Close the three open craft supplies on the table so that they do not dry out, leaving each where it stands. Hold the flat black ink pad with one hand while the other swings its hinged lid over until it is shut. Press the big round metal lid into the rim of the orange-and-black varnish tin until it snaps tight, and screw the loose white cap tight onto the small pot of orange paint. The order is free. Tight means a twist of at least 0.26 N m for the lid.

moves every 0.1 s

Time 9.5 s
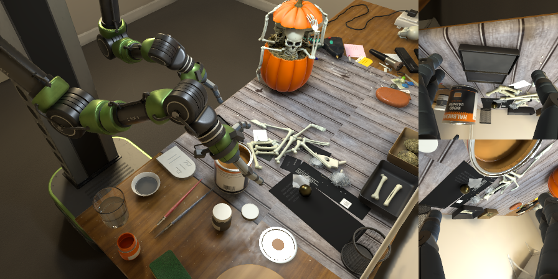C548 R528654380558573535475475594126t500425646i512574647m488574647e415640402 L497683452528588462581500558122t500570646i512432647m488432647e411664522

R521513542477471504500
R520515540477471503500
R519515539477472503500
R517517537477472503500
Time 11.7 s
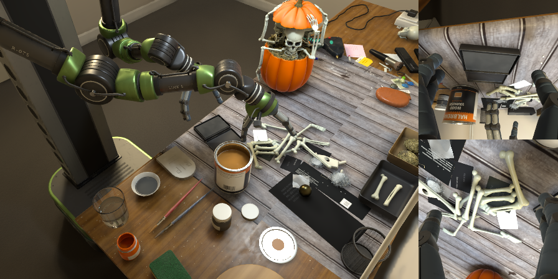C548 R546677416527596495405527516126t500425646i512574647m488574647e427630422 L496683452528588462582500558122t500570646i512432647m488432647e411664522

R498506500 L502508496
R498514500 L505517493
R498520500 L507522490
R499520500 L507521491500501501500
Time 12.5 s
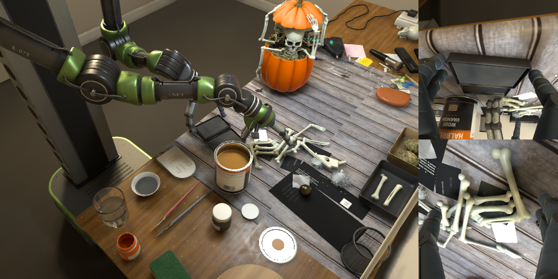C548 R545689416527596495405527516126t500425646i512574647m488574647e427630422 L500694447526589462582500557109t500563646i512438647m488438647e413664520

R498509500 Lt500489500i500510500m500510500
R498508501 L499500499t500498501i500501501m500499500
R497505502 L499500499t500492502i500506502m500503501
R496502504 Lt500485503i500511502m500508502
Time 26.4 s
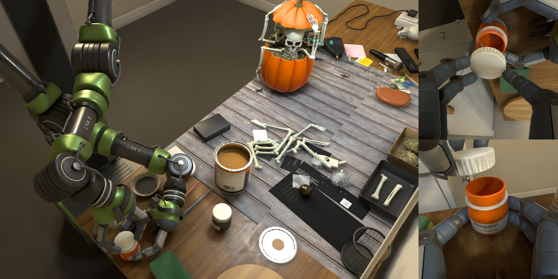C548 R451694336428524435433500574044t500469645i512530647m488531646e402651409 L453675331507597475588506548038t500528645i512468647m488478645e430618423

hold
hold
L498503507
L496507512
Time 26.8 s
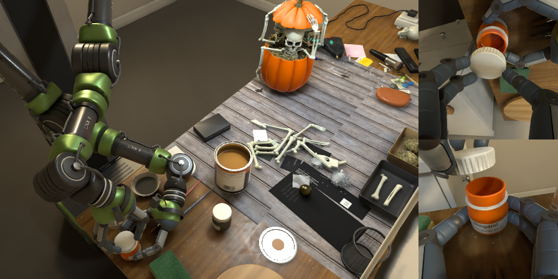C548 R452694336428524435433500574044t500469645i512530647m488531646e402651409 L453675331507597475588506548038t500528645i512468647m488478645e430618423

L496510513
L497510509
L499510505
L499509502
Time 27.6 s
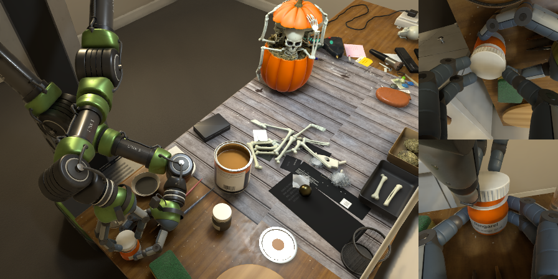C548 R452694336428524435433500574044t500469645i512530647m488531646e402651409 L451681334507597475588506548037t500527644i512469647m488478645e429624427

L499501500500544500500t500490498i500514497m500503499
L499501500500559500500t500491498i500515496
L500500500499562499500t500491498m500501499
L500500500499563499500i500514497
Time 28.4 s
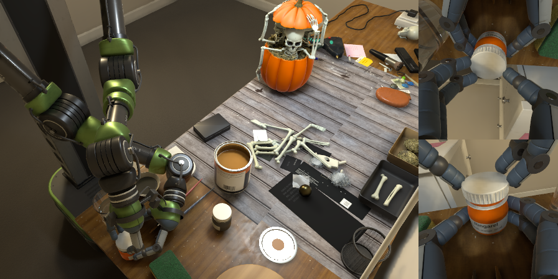C548 R452694336428524435433500574044t500469645i512530647m488531646e402651409 L450681334476597490560507421038t500529645i512470646m488478645e438637438

L500499500498529500500t500491498i500511498
L500499501t500497500i500504500
R499499501 L499499501499505500500t500501500i500499500m500499500
Lt500503500i500499500m500498500
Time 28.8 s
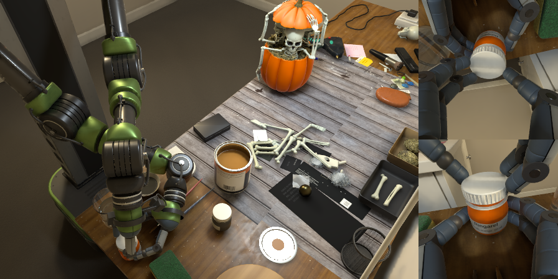C548 R452694336428524435433500574044t500469645i512530647m488531646e402651409 L450681334474596496538506408040t500529645i512468647m488478645e440636437

Lt500504500i500497500m500496500
Lt500504500i500497500m500495500
L500499501500496500500
L500499502500478500500t500502500m500494500
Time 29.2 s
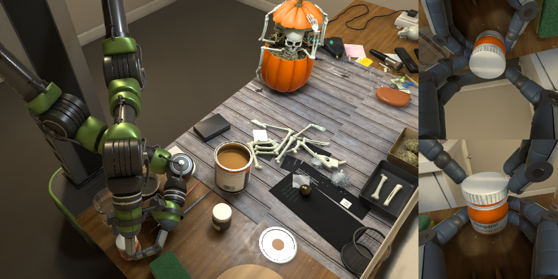C548 R452694336428524435433500574044t500469645i512530647m488531646e402651409 L450681334474596495539506408047t500533645i512465647m488473645e440636437

L501499502500457500500i500501500m500494501
L501499502500443500500t500501500
L501498501500438500500t500501500m500496501
L501499501500437500500
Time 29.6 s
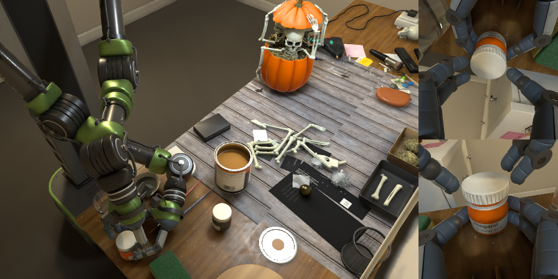C548 R452694336428524435433500574044t500469645i512530647m488531646e402651409 L450681334479596483580507440051t500534645i512465647m488468646e435638439

L501499501500437499500
L501499502501437499500
L500498502501440499500t500496500i500504500m500504500
L500498502500455499500t500495500i500505500m500505500
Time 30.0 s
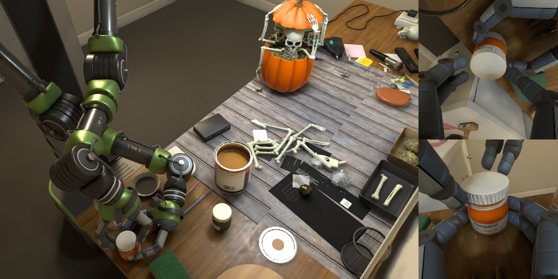C548 R452694336428524435433500574044t500469645i512530647m488531646e402651409 L451682334500596474597507524051t500534645i512466647m488467646e430630431

L501498502500472499500i500505500
L500499502500487500500t500496500i500501500m500505500
L500499501500499500500t500494499i500506499m500504499
L500500501500521501500t500485496i500514497m500511498
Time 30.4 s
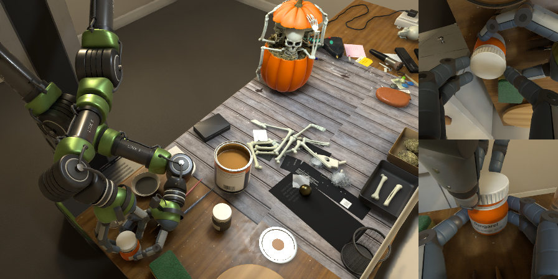C548 R452694336428524435433500574044t500469645i512530647m488531646e402651409 L451681334507596474588506547043t500530645i512468647m488473646e429624427

L500500500500543500500t500477492i500521494m500516495
L499500500500557500500t500480493i500519495m500512496
L499500500499562499500t500482494i500521495m500511497
L499501500499563500500t500485496i500519496m500509498
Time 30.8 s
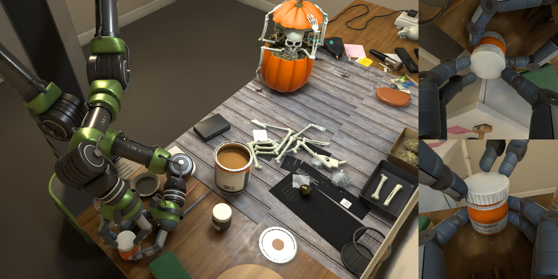C548 R452694336428524435433500575044t500469645i512530647m488531646e402651409 L451681334490597476599507487037t500526644i512469647m488477645e432635435

L498501500499564500500t500487497i500518496m500508498
L498501500499564500500t500488497i500515497m500507498
L498501500498560500500t500488497i500514497m500506498
L499500500498546500500t500489498m500504499
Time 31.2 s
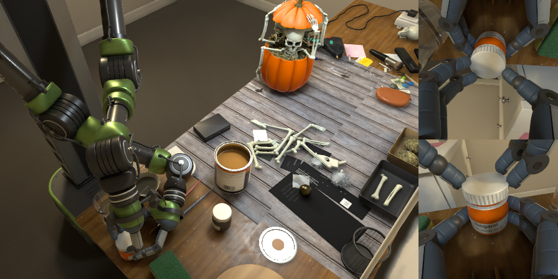C548 R452694336428524435433500575044t500469645i512530647m488531646e402651409 L450681334476597490561507421037t500527644i512469647m488477646e438637438

L499500501498529500500t500492498i500510498m500503499
L499500501499514500500t500497500i500504500m500501500
Lt500501500i500499500m500499500
Lt500502500i500498500m500498500
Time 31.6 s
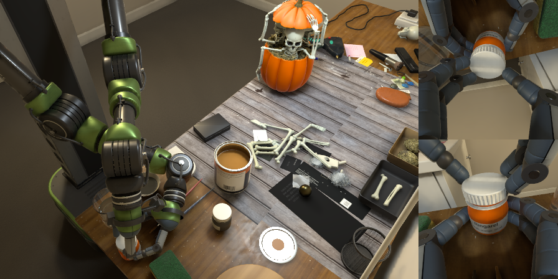C548 R452694336428524435433500574044t500469645i512530647m488531646e402651409 L450681334474597495538506408039t500528645i512468647m488477646e440636437

Lt500503500i500497500m500496500
Lt500504500i500496500m500495500
L500499501500496500500t500505500m500491500
L501498501500478500500i500499500m500492501
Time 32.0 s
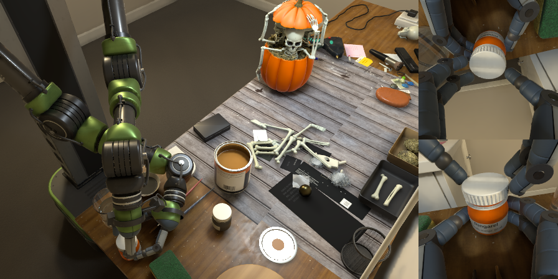C548 R452694336428524435433500574044t500469645i512530647m488531646e402651409 L450682334474597495539506408047t500532645i512464647m488472646e440636437

L501498502500457500500i500502500
L500499502500443500500t500501501
L501499501500439500500
L501499501500438500500
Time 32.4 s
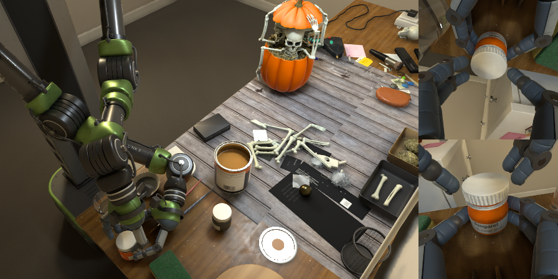C548 R452694336428524435433500574044t500469645i512530647m488531646e402651409 L450682334479596483580507440052t500535645i512465647m488467647e435638439

L501499501500437499500
L501498502500437499500
L501498502500440499500t500495500i500505500m500504500
L500498502500455499500i500506500m500505500
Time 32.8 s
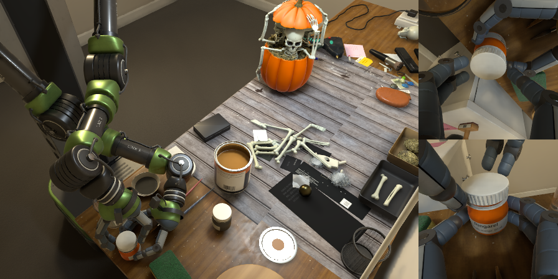C548 R452694336428524435433500574044t500469645i512530647m488531646e402651409 L451682334500596473597507524051t500534646i512466647m488467647e430630431

L501498502500472500500t500495500m500505500
L500499502500487500500t500499500i500502500m500501500
L500500501500498500500t500491498i500508498m500506499
L500500500500521500500t500482495i500515496m500512497
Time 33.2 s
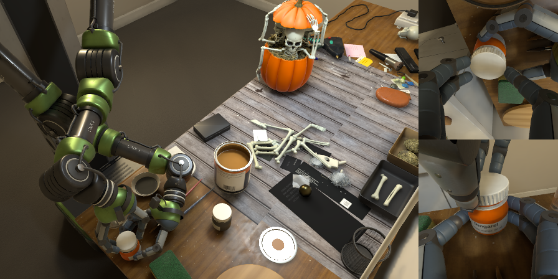C548 R452694336428524435433500574044t500469645i512530647m488531646e402651409 L451682334507596474588506547043t500530646i512469647m488471647e429624427

L500500500500543500500t500479493i500518495m500515496
L499500500500557500500t500483494m500510497
L499500500500562500500t500484495i500517496m500508498
L499500500499563499500t500487497i500516497m500506499
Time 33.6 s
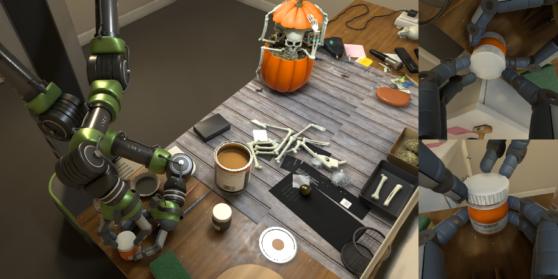C548 R452694336428524435433500574044t500469645i512530647m488531646e402651409 L451682334490597476599507487038t500527644i512469647m488477645e432635435

L499500500499563499500t500488497m500505499
L498500500499563500500i500515497
L498500500499561500500t500489497m500504499
L499500500498546500500t500490498i500513497m500503499
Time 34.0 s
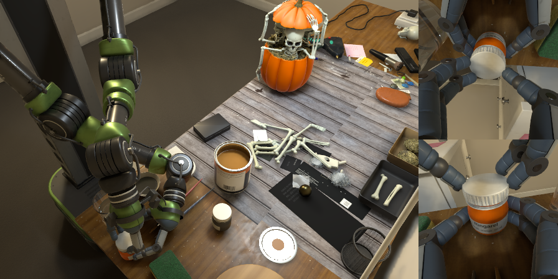C548 R452694336428524435433500575044t500469645i512530647m488531646e402651409 L450682334476597490561507421038t500528645i512469647m488477646e438637438

L499500501498529500500i500512497m500502499
L500500501499514500500t500491498m500501500
Li500515497
hold
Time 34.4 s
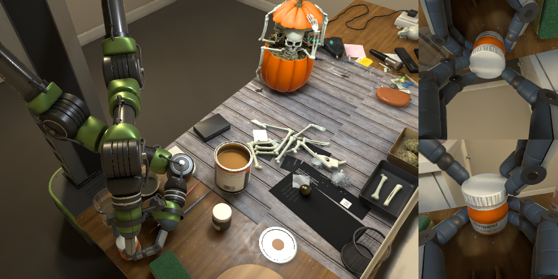C548 R452694336427524436434500575044t500469645i512530646m488531646e403651409 L450682334475597495539506408038t500527645i512468647m488477645e440636437

hold
L500499502t500493499i500512498
Lt500498500i500504500m500501500
Lt500501500i500499500m500499500
L499500501t500502500i500498500m500498500
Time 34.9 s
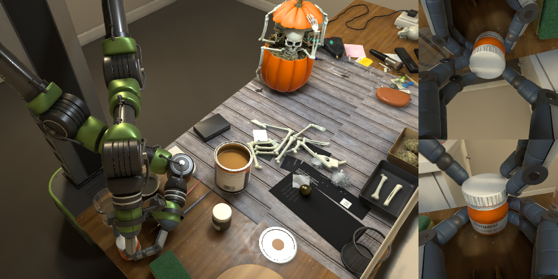C548 R452694336427524436434500575044t500469645i512530646m488531646e403651409 L450682334475597495538506408040t500529645i512467648m488477646e440636437

Lt500503500i500497500m500496500
L499499501500498500500t500504500i500496500m500495500
L500498501500487501500t500505500i500497499m500490500
L500498501500474501500i500501499m500492501
